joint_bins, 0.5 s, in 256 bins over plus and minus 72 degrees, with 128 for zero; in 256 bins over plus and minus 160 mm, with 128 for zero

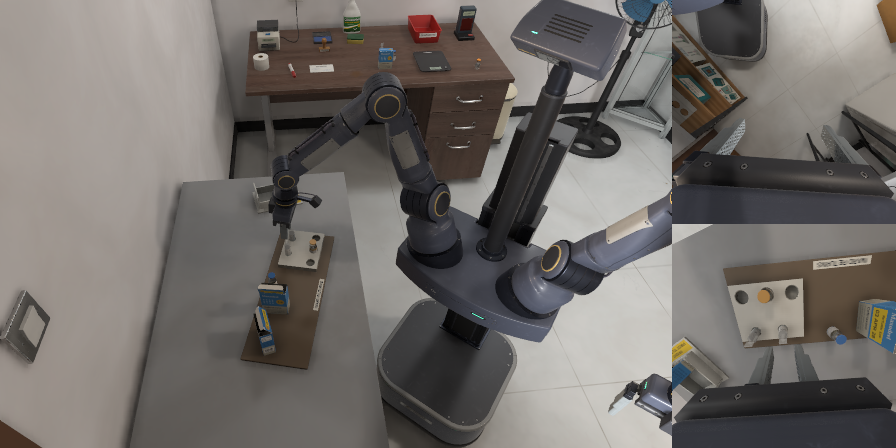R joints 8 11 -41 105 -9 48 19, 311 -509 953, 4 -6 -100, 89 46 1, 29. L joints 21 5 0 90 -19 79 -18, 376 421 1089, 0 0 -100, 0 100 0, 110. Torso joints 508. Base. Camera 936 130 1930, -55 -40 -73, -59 81 0

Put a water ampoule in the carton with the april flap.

133 134 129 130 133 120 123 68 128 128 128 128 128 128 128 255 128 128 128 128
